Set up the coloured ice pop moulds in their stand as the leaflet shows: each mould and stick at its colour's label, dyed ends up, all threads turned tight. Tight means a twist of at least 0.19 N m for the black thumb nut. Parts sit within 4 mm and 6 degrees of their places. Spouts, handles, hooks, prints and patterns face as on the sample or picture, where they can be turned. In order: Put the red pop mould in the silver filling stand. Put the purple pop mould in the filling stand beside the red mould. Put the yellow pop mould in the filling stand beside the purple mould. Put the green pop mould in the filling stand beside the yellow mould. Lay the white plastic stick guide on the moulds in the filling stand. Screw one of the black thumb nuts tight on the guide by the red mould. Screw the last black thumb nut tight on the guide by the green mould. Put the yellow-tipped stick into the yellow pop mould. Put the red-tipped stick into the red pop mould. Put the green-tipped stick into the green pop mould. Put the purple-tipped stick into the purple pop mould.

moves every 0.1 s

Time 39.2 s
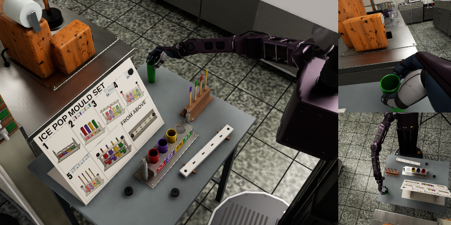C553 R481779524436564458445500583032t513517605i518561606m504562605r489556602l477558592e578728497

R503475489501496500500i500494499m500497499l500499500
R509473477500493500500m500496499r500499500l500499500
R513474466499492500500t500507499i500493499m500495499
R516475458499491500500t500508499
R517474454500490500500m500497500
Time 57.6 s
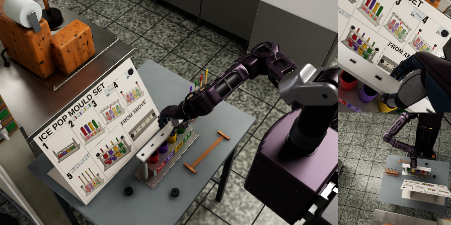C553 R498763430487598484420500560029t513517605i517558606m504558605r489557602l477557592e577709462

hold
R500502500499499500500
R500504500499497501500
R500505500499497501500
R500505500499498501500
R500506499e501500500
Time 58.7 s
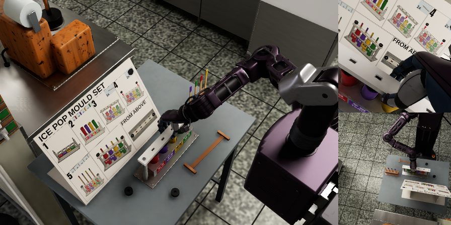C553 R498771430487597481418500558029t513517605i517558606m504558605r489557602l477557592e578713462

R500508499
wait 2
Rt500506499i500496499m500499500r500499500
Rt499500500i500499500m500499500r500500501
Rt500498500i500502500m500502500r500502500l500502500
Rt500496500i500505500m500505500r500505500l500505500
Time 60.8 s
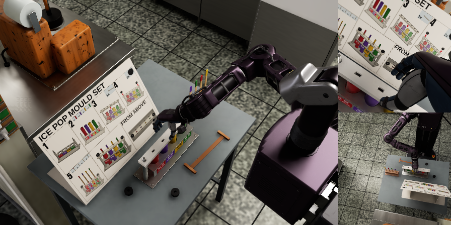C553 R494764426488598483417500557044t512511605i518568605m504568605r489568602l477570592e572710461

R469481460504498497500e446478483
R468491458504498497500e442471476
R467497458504498498500e443472469
R468506459504498498500e450487464
R469514461504498498500e458502462
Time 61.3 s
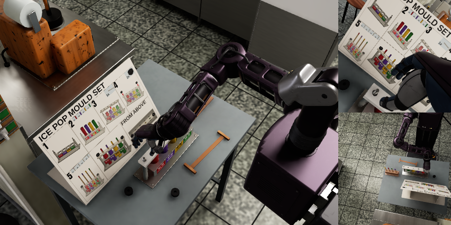C553 R478760406493599489416500554045t512511605i518568605m504568605r489568602l477570592e544699448

R471525464504498498500e465516460
R474533469504498498500e478534463
R479540476504498498500e490549465
R485546483503498498500e500555468
R491548490503498499500e506553470
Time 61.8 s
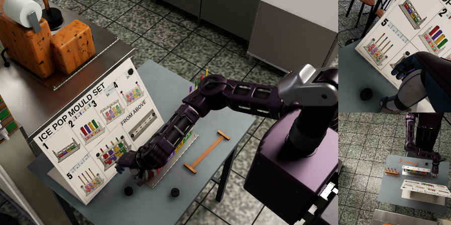C553 R465777392498600496414501551045t512511605i518568605m504568605r489569602l477570592e534716429

R495547495504498499500e510548472
R498540498e511538477
R500529499502499499500e509526483
R501516500e506514491
hold
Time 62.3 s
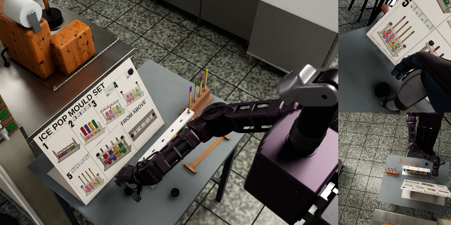C553 R464794390501600500413501549045t512511605i518568605m504568605r489569602l477570592e538733418

hold
R501500500
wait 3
R501500501
hold
R500500500
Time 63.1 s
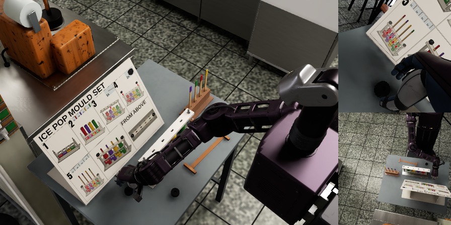C553 R464794391500600500413501549045t512511605i518568605m504568605r489569602l477570592e538733419

hold
hold
hold
R501508499e504508495
R501516499t500505500i500495500m500495500r500495500l500495500e507514490
R501518499e507514488
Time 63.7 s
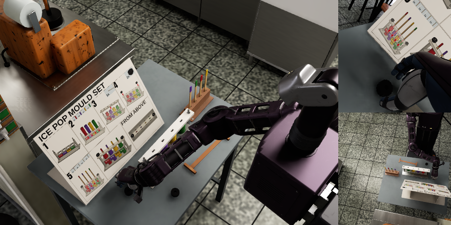C553 R464797391501600500413501549045t512511605i518568605m504568605r489568602l477570592e540736416

R500515500501500501500t500505500i500495500m500495500l500495500e505511490
R500509500t500505500i500495500m500495500r500495500l500495500e504508493
R500504500t500505500i500495500m500495500r500495500l500495500e503506496
Rt500505500m500495500l500495500
R501500499t500505500i500496500m500495500r500495500l500495500
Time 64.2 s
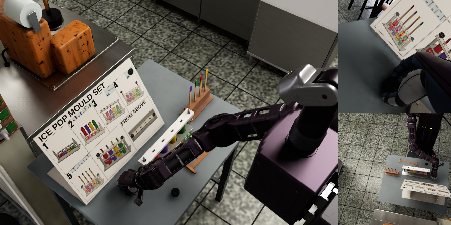C553 R464802391500600500413500549028t513519605i517560605m504559605r489560602l477561592e541739413

Rt500501499i500501500m500495500r500495500l500495500
Rm500498500l500495500
Rt500506499i500498500m500500499r500496500l500497500
R500495500500499500500t501512498i500495499m500499499
R500485500500496500500t500508499i500496500m500499500
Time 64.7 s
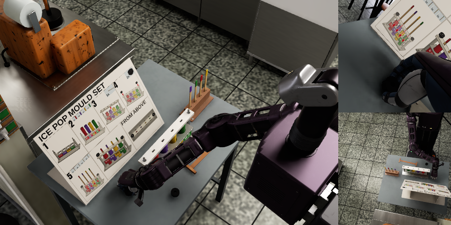C553 R464801391500600500412500548025t513521604i518560605m504558605r489554602l477555592e541739414

R500472500500492500500i500496499m500498499
R501462500500487500500t500507499i500495499m500497499
R502456501500483500500
R503452502500480499500t501509498i500495499m500497499e500475532
R505451503500480499500t501510498i500494499e500472532
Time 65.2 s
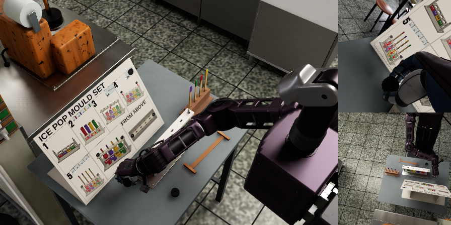C553 R465783391500600500404500527025t512521605i518559605m504558605r489553602l477555592e542732426

R507452505500480500500t501510497e502471532
R511454509500480500500t501511498i499493499m500495499r500499500l500499500
R515456513500480500500
R521465518500481499500
R526480523499481499500
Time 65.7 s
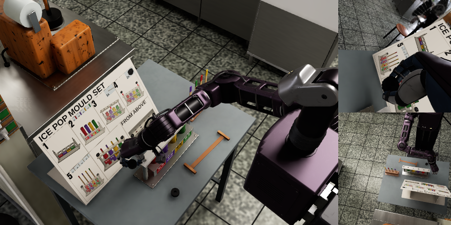C553 R471761397500600501400500492024t512521605i517559606m503557605r489552602l477554592e547718443

R524496523499484500500
R517508517500487500500
R509512508500492499500
hold
hold
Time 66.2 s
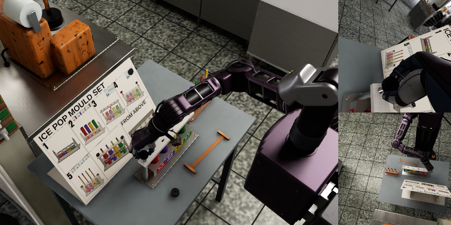C553 R479762405500600500404500473024t512521605i517559606m503557605r489552602l477554592e556717450

hold
R500500499
hold
R500503499499500500500
R500505500
R500507500
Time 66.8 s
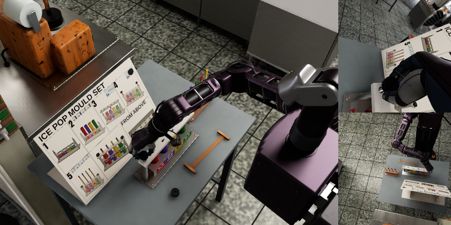C553 R479763405500600499404500473024t512521605i517559606m503557605r489552602l477554592e556718450

R500508499
R500509498
R500508499
R500505499
hold
